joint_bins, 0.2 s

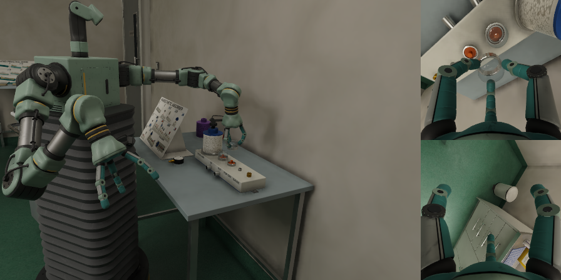R joints 28 34 0 124 102 -152 118, 504 -350 189, 53 0 -85, 70 -56 44, 142, tips 0 -82 147, 71 41 147, -71 41 147. L joints 91 38 -100 77 -130 103 144, 596 320 150, 5 20 -98, -73 68 10, 45, tips 0 31 146, 26 -15 146, -26 -15 146. Torso joints 404. Base. Camera 951 -920 547, -34 89 -29, 93 37 5

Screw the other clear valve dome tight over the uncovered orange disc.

128 128 128 128 128 128 128 255 128 128 128 128 128 128 128 128 128 123 118 129 120 127 127 135 54 128 128 128 128 128 128 128 128 128 128 128 128 128
